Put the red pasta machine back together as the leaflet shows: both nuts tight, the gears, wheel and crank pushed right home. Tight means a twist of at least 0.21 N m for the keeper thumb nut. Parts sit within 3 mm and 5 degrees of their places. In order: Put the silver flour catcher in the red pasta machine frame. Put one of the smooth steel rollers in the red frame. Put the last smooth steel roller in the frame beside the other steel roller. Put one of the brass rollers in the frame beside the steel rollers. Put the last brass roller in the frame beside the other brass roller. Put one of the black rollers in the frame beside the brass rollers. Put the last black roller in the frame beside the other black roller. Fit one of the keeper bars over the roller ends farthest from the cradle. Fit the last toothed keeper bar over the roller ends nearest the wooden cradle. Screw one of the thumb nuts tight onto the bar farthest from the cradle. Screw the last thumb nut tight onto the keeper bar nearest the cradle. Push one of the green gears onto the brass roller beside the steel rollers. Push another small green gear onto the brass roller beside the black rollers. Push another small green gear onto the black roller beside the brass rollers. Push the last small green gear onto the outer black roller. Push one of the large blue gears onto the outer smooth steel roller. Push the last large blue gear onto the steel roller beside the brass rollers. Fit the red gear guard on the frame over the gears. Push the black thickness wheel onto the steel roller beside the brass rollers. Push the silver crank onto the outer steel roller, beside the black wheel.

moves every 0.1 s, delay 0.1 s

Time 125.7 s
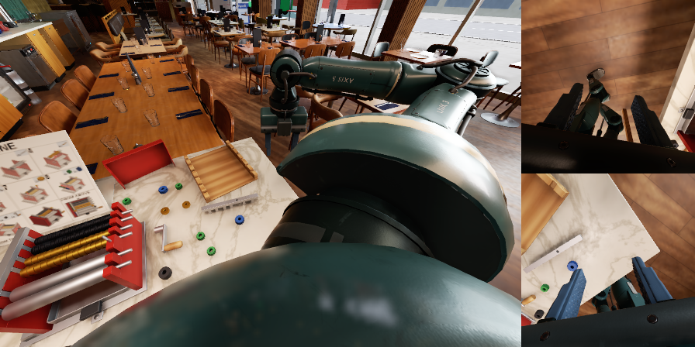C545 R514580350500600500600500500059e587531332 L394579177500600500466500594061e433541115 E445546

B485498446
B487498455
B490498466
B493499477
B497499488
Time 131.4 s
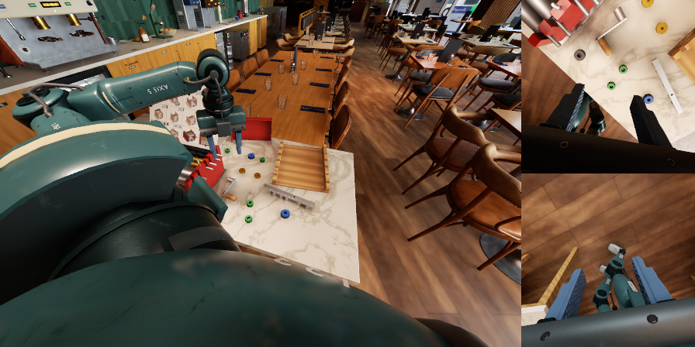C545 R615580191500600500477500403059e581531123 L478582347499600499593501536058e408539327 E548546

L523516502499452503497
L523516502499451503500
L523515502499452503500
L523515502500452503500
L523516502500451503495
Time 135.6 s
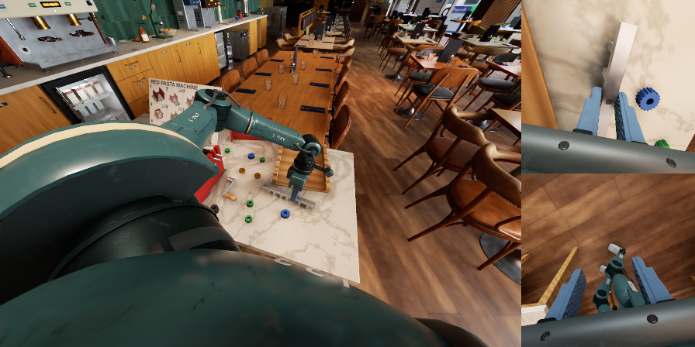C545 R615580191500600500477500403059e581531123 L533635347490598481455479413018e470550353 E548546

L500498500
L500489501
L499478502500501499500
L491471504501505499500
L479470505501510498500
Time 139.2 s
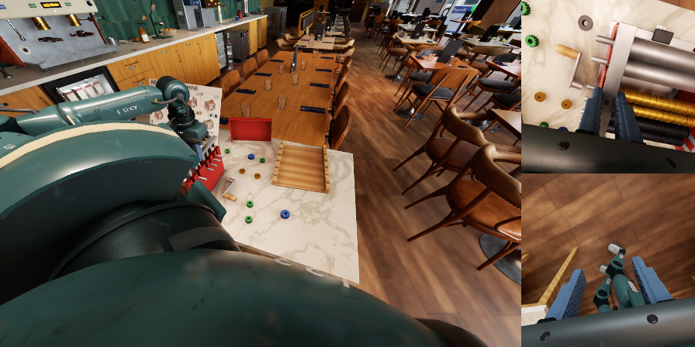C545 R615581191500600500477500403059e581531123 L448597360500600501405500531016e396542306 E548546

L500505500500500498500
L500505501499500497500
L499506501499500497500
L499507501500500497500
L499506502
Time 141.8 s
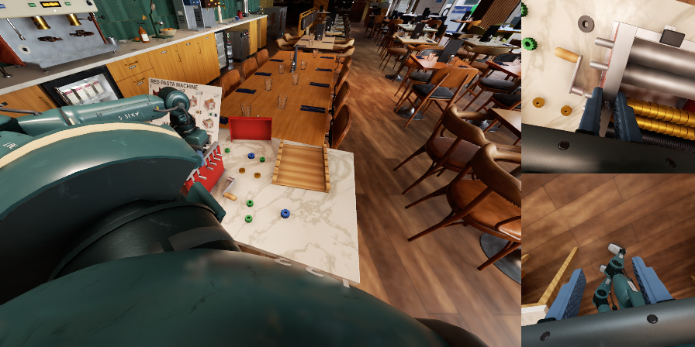C545 R615580191500600500477500403059e581531123 L448603360504600499405504531016e395541306 E548546

hold
L500501501
L500501501
L500502501
hold
L500502501
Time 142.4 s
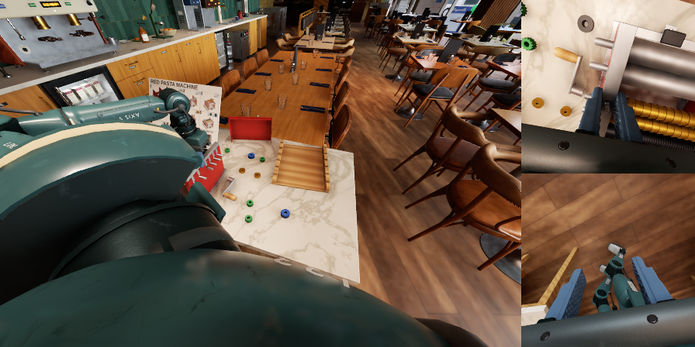C545 R615580191500600500477500403059e581531124 L448603360504600499405504531016e395541306 E548546

hold
L500502501
hold
L500503501
L499503500
R500499501 L499504500
hold
L500503500
L499503500
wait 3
L500502501
L500503500
L500503499
hold
L499503499
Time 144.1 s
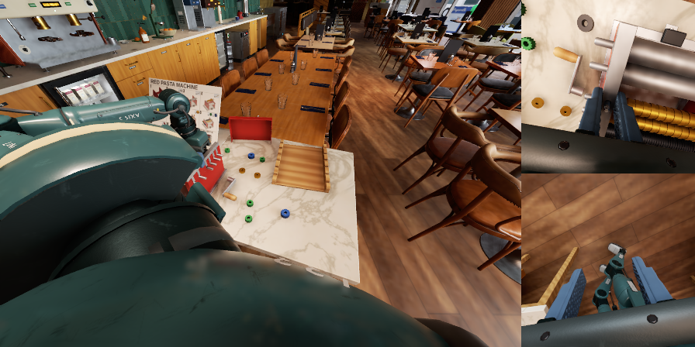C545 R615579191500600500477500403059e581531124 L448604360504600500405504532016e395541306 E548546

L499503498
L498503498
L498503499
hold
L497503500
hold
L498503501
hold
L498503502
L499503502
L500503502
hold
L501503502
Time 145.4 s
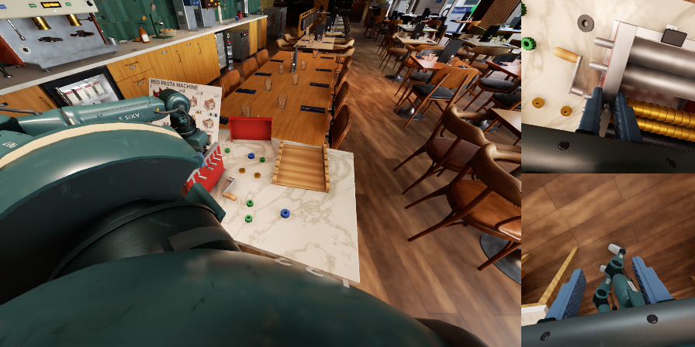C545 R615580191500600500477500403059e581531124 L448604361504600500405504532016e395541306 E548546

L501503501
L502503501
L502503500
L502503499
hold
L502502498
L502502497
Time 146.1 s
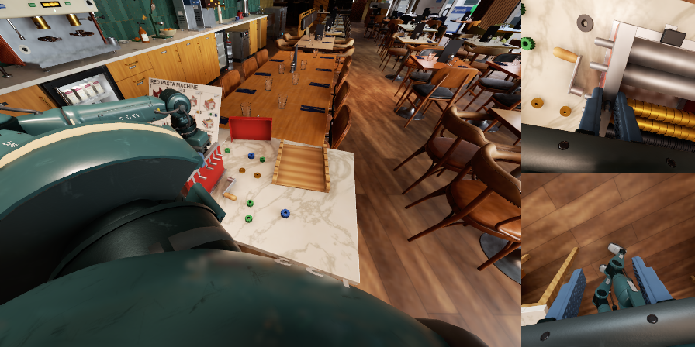C545 R615579191500600500477500403059e581531124 L448604360503600500405503531016e395541306 E548546

L500503497
L499503497
L499503496
L498503496
L497503497
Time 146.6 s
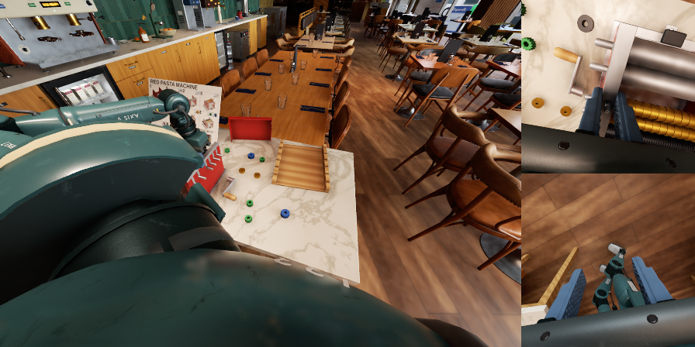C545 R615579191500600500477500403059e581531123 L448604360504600500405504531016e395541305 E548546

L496503498
L495503499
L495503500
L495503500
L494503501
L494503503
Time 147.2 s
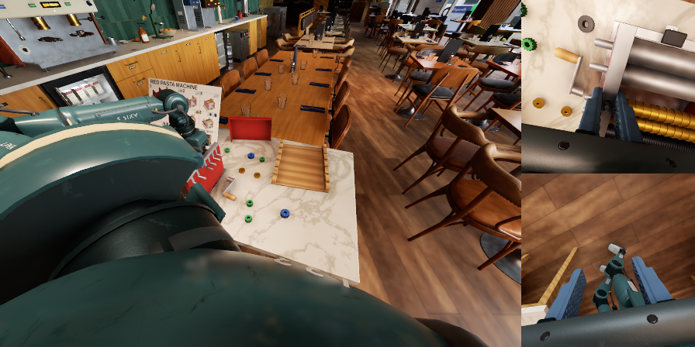C545 R615580191500600500477500403059e581531124 L448604360505600500405505532016e395541305 E548546

L494503504
L496504504
L497504503
L498504501500499501500
L500503500
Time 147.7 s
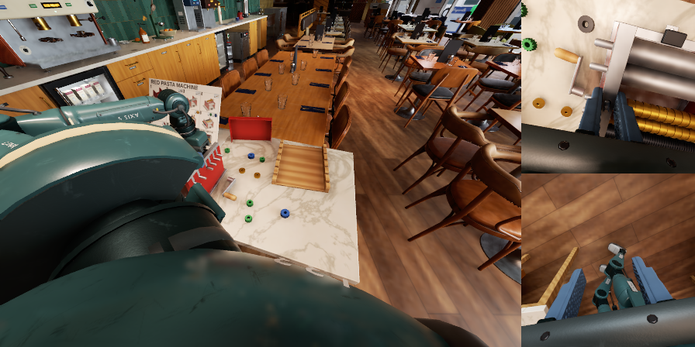C545 R615580191500600500477500403059e581531124 L448604360505600499405505532016e395541306 E548546

L500503499
L501503498
hold
hold
L501503498499501500500
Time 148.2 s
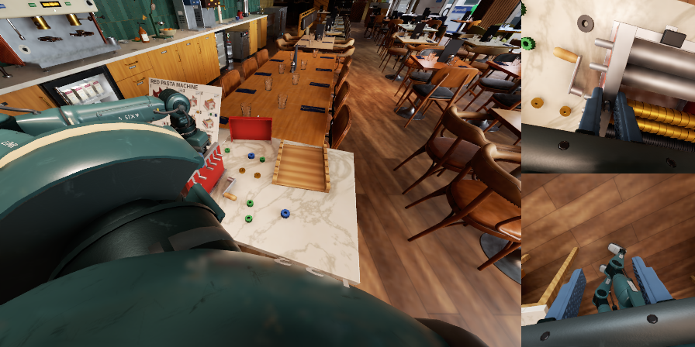C545 R615579191500600500477500403059e581531123 L448604360504600500405504531016e395540306 E548546

hold
L502502499
hold
L503502499
L503503499
L504503500
L505502499
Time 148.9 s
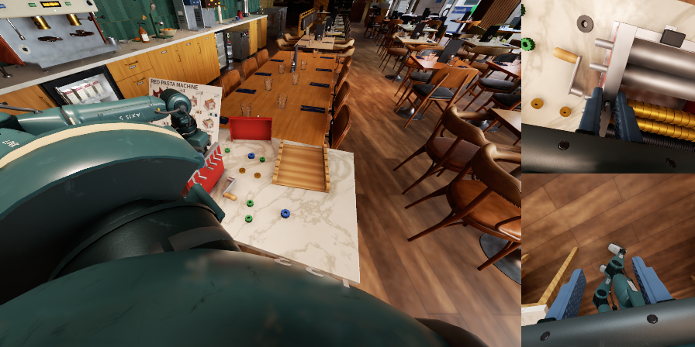C545 R615579191500600500477500403059e581531124 L448604360503600500405503531016e396540306 E548546

L506502499
L507502499
L508502498
L505502498500501499500
L503502499501501499500
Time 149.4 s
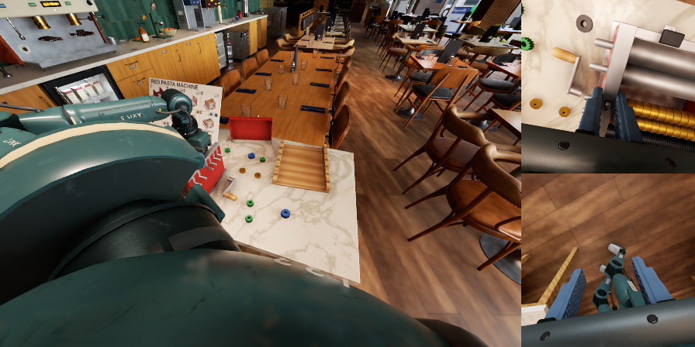C545 R615579191500600500477500403059e581531124 L449604360502600500405502531016e396540307 E548546

L502502499501501500500
L500501499
L499499500
L499498500501500499500
L498499500501499500500
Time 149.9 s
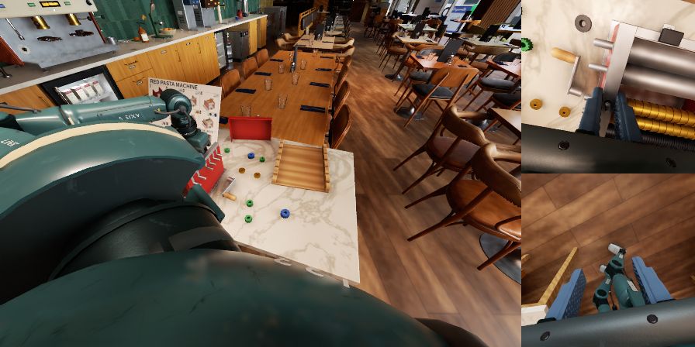C545 R615579191500600500477500403059e581531123 L448604360502600501405501532016e395540306 E548546

L499501500500499500500
L499503500
L499503500
L499503500
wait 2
L500503499
L499503498
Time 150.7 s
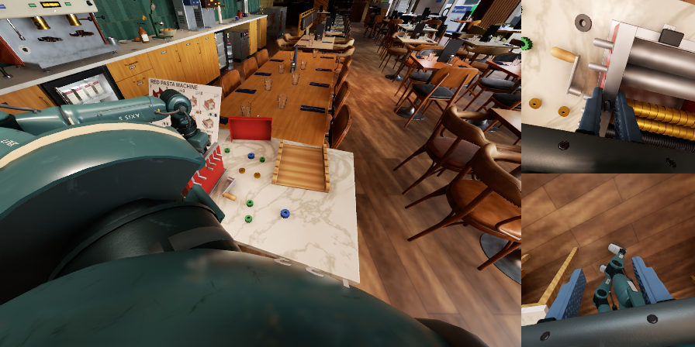C545 R615580191500600500477500403059e581531124 L448604360502600501405501531016e395540306 E548546

L499503497
hold
L500503495
L499503494
L498503493
hold
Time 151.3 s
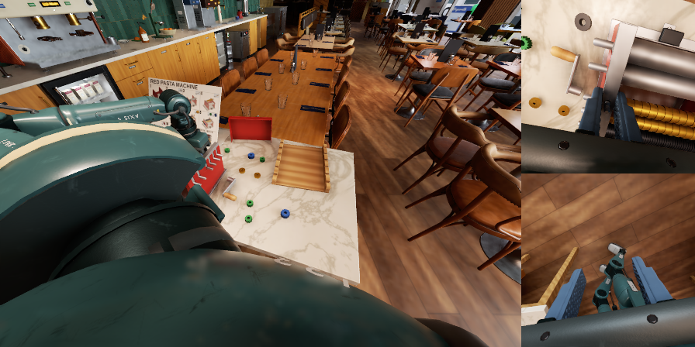C545 R615579190500600500477500403059e581531123 L448604359502600502405501531016e395539305 E548546

L498503495
L498503497499501501500
L499503499
hold
L499503499500500500500
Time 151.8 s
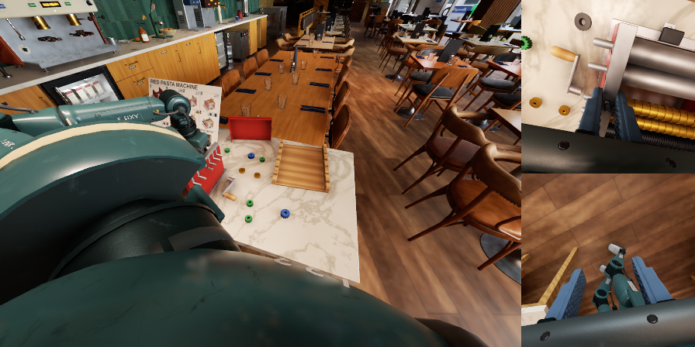C545 R615579191500600500477500403059e581531123 L448604360502600503405501532016e395539305 E548546

L499503500
L498502499
L498501498
L497500498500500500500
hold
L496501498
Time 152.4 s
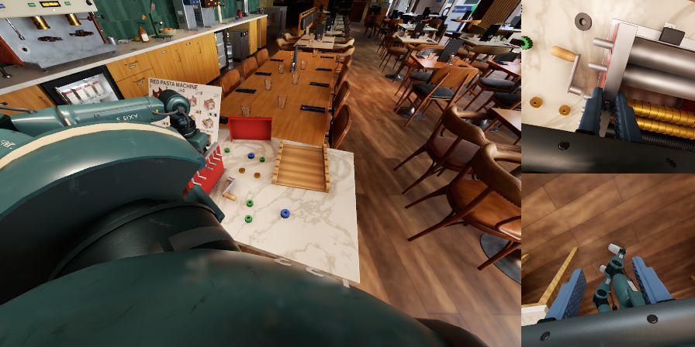C545 R615579190500600500477500403059e581531123 L448604360503600503405502532016e395539304 E548546

L495502498
L495503498
hold
hold
L496504499
L498503500
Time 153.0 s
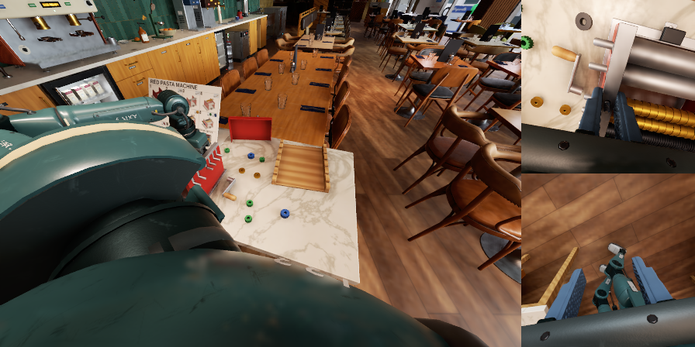C545 R615580191500600500477500403059e581531123 L448604360503600503405502532016e394539304 E548546

L499503501500499501500
L500503501
L501503501
L501503501500500501500
L501503501500501500500
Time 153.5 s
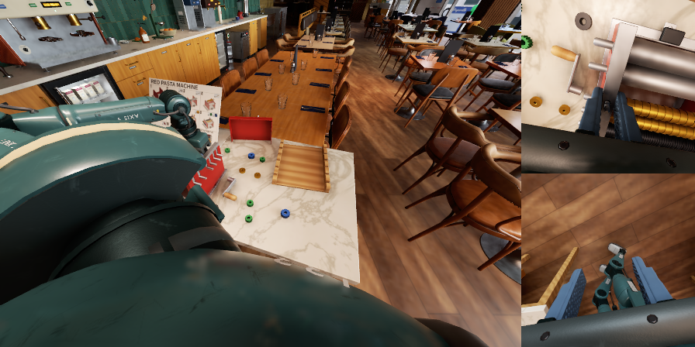C545 R615579191500600500477500403059e581531124 L448604360502600503405501531016e395539306 E548546

L501503501500502500500
L500503501
L499502501
hold
L499502502
L497503503
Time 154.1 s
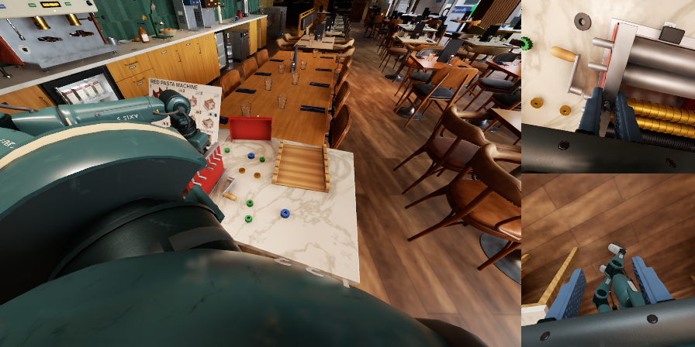C545 R615579191500600500477500403059e581531124 L448604360502600503406501533016e395539305 E548546

hold
L496502503
L495502504
L494503505
L494503506
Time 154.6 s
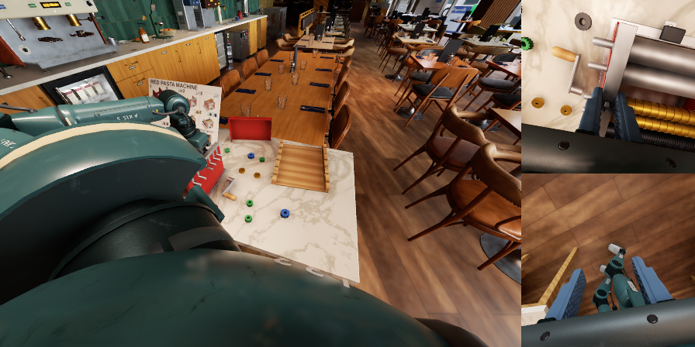C545 R615580191500600500477500403059e581531124 L448604360503600502406502534016e395539305 E548546

L495503505
L496503503500499501500
L498503502
L499503500
L500503499
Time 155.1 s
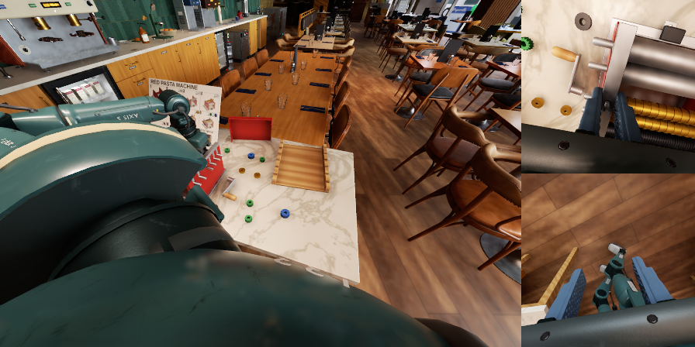C545 R615580191500600500477500403059e581531124 L448604360503600502406502533016e395539305 E548546

L501503498500500501500
hold
L502503498500501500500
L501503498
hold
L501503499
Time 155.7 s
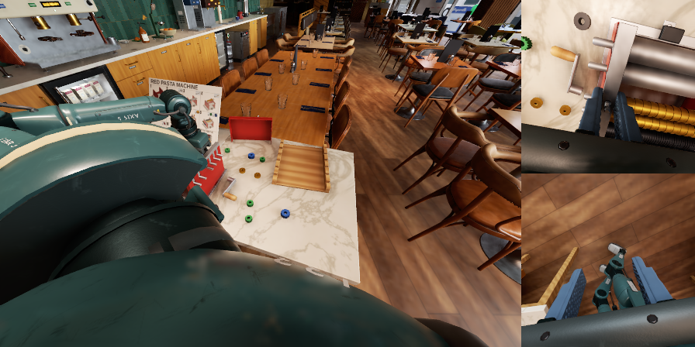C545 R615579191500600500477500403059e581531123 L448604360502600503406501533016e395538305 E548546

L502503500
hold
L502502501
L503502502
L503502503
L504503504
L505502505
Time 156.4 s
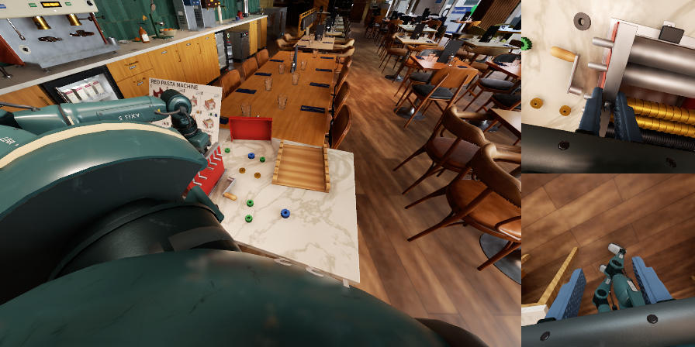C545 R615579191500600500477500403059e581531124 L448604361502600503406501533016e396538306 E548546

L506502506
L505502505
L504502503
L502502502
L501502500
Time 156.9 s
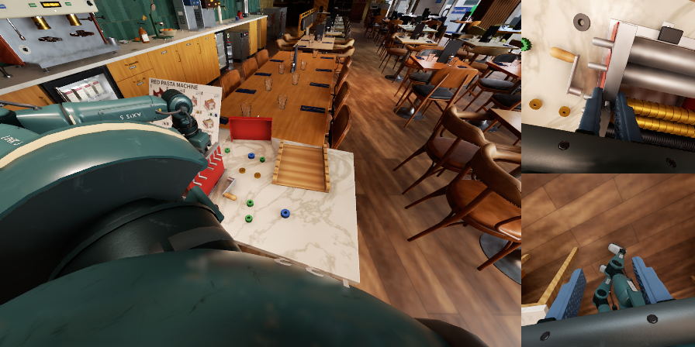C545 R615579191500600500477500403059e581531124 L448604360501600502406500533016e396538307 E548546

L500502499
L499502498
hold
hold
L499503499500499500500
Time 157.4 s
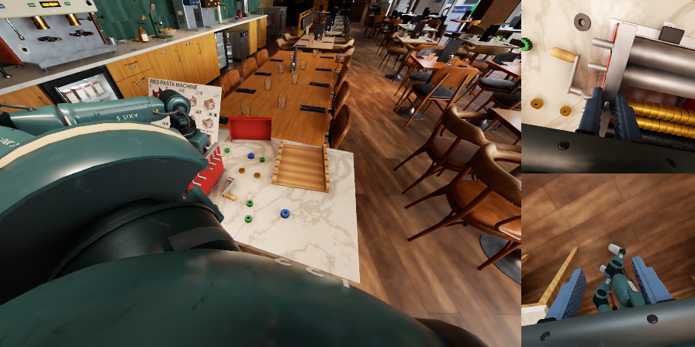C545 R615579191500600500477500403059e581531123 L448604360502600502406501533016e395538305 E548546

L499503500
L500503499
hold
L501503499
L502503499
L503502499
L504503498
L505503498
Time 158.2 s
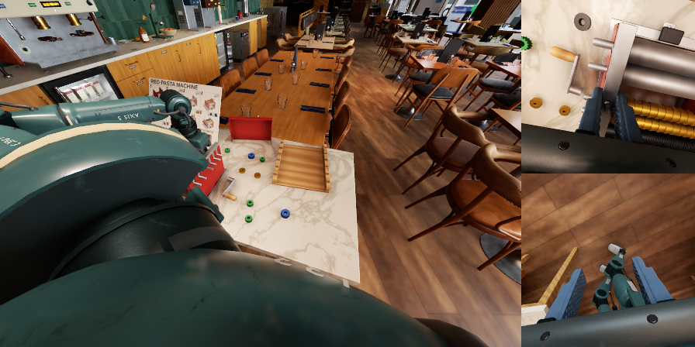C545 R615579191500600500477500403059e581531123 L448604360502600503405501532016e395538306 E548546

L507503498
L508502497
L507502497
L505502497500501498500
L503502498500502498500
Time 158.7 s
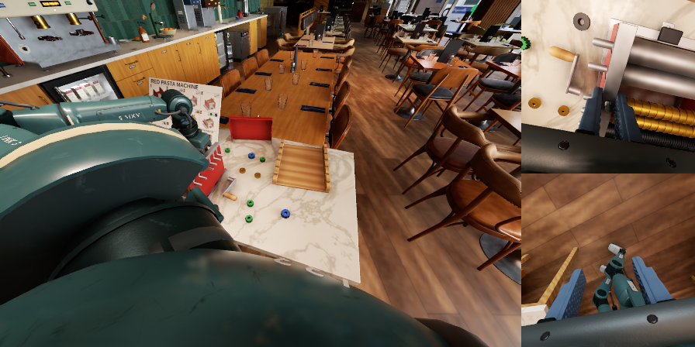C545 R615579191500600500477500403059e581531123 L449604360501600503405500532016e396538306 E548546

L502502499
L501502500499502499500
hold
hold
L500500500500500500500
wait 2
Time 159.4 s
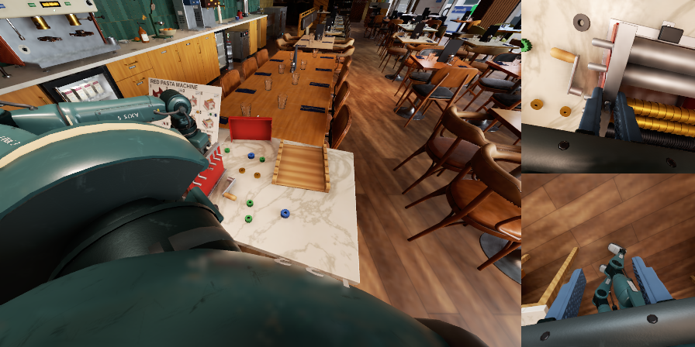C545 R615579191500600500477500403059e581531123 L448604360502600502406501534016e395538306 E548546

hold
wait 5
L500500500500500500515
hold
hold
hold
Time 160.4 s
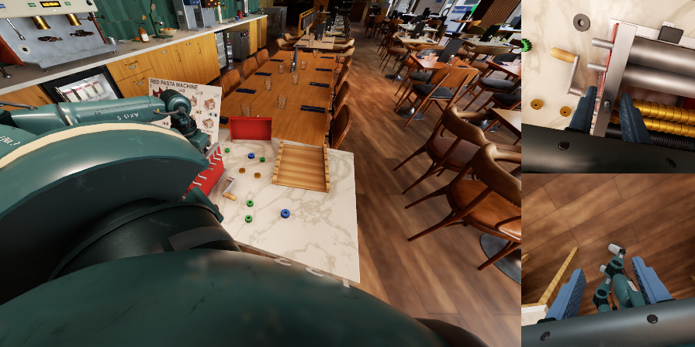C545 R615579191500600500477500403059e581531123 L448604360502600502406501534031e395538306 E548546

L500496500
L500488499
L501479499500500499500
L502472500
L510473504500494500503
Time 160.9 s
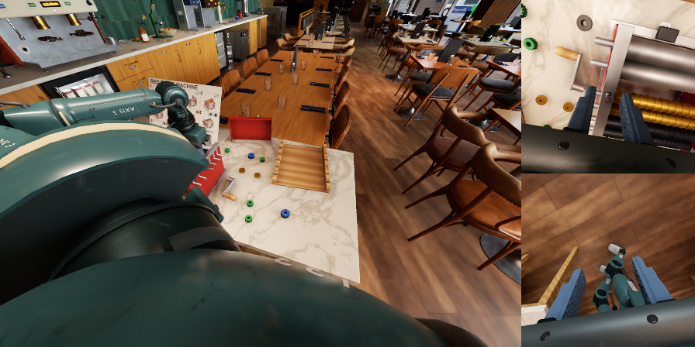C545 R615579191500600500477500403059e581531123 L448597360502600503406501534031e395537305 E548546

L526482510499483500500e511501526
L540491516498473500503e520503540
L548497520498468500500
L550502521499465500504
L550507520499463501500
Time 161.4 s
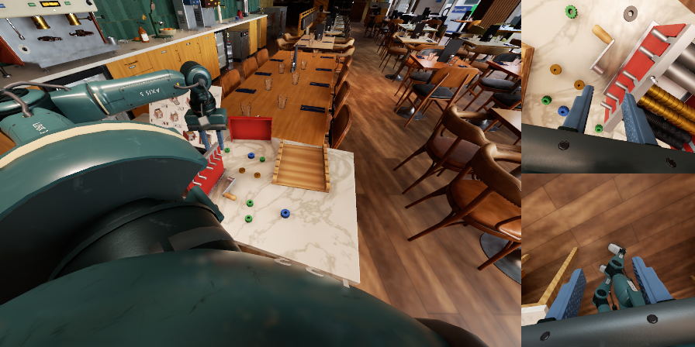C545 R615579191500600500477500403059e581531123 L466590367502600501400502493040e403537319 E548546

L546517518499463501500
L537532515499464500500
L530543513500464500504
L527547512500464500500
L526546511500466500500
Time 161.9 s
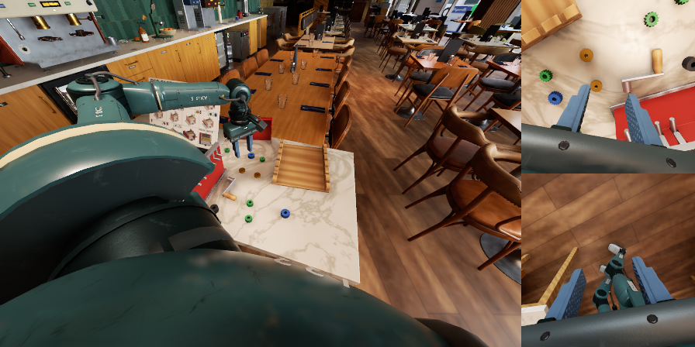C545 R615579191500600500477500403059e581531123 L487605375501600500427501432045e420538338 E548546

L523542510500468500500
L519535509500473500500e524505513
L514525506500481500500e519504509
L509514504501488500503
L503507501
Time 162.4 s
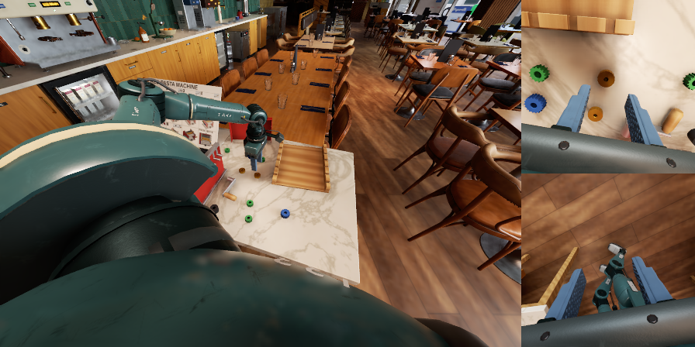C545 R615579191500600500477500403059e581531123 L497623380501600500464500407045e435543347 E548546

hold
hold
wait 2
L499511501
L499522501500500500497
L499526500
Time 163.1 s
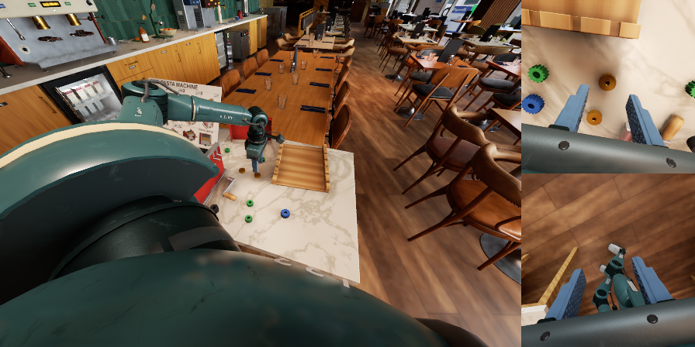C545 R615579191500600500477500403059e581531123 L498625380501600500469501405048e436544347 E548546

L500524500500500500497
L500522500
L500519501
L500511500
hold
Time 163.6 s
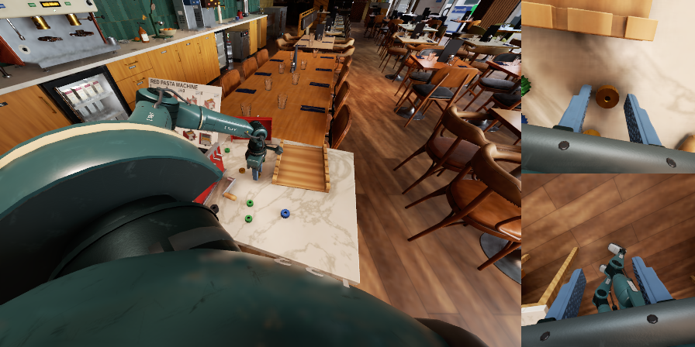C545 R615579191500600500477500403059e581531123 L498638380500600500469500405043e440548349 E548546

hold
hold
L500500501500500500460
L500500501500500500460
L500500500500500500461
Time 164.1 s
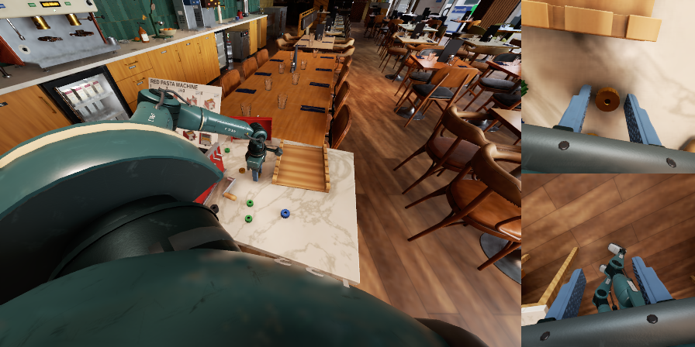C545 R615579191500600500477500403059e581531123 L498640380500600500469500405039e441548349 E548546

hold
hold
hold
L500498500
L500488500
L499477500500499500500
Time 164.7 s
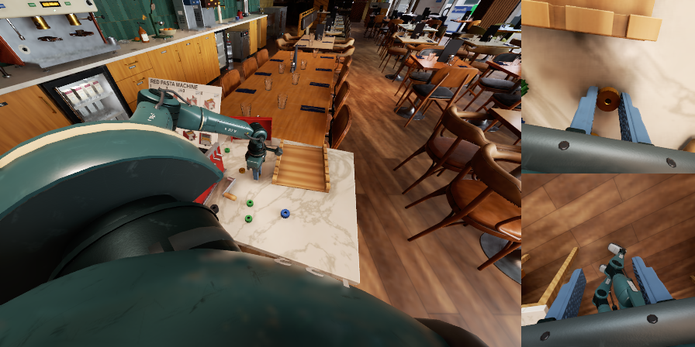C545 R615579191500600500477500403059e581531123 L498639380500600500469500405027e440548349 E548546

L493469499500496500500
L484464498500492500500
L472460499500486499500
L462458498499480499500
L457457497499477500500
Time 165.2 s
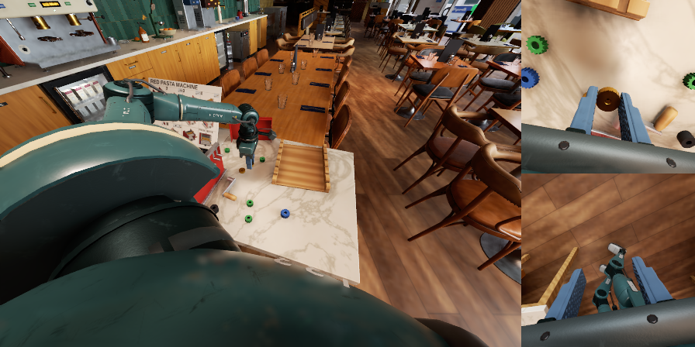C545 R615579191500600500477500403059e581531123 L489621380501600501485501401027e429542344 E548546

L457456497499477500500
L457456497499477500500
L456457497499477500500
L452463498499477500500e472499471
L448470497499476500500e474502470
